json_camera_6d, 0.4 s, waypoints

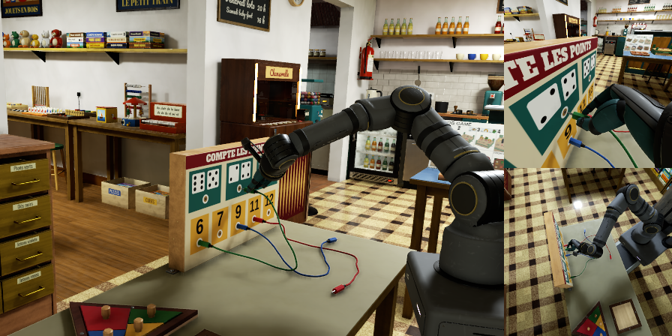R 0 55 1203, -61 62 50, 55 -13 83, 1, tips 13 30 104, 13 50 105, 6 38 53. Base. Camera 457, 4 -98 -19
{"arm": {"position": [0.000, 0.055, 1.203], "rotation": [-0.575, -0.777, 0.256, 0.548, -0.134, 0.825], "gripper": 0.001, "thumb": [0.013, 0.030, 0.104], "index": [0.013, 0.050, 0.105], "middle": [0.006, 0.038, 0.053]}, "base": [0.000, 0.000, 0.000]}

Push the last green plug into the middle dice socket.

{"arm": {"position": [-0.009, 0.054, 1.209], "rotation": [-0.572, -0.780, 0.254, 0.549, -0.134, 0.825], "gripper": 0.000, "thumb": [0.014, 0.042, 0.100], "index": [0.015, 0.039, 0.101], "middle": [0.006, 0.038, 0.053]}, "base": [0.000, 0.000, 0.000]}
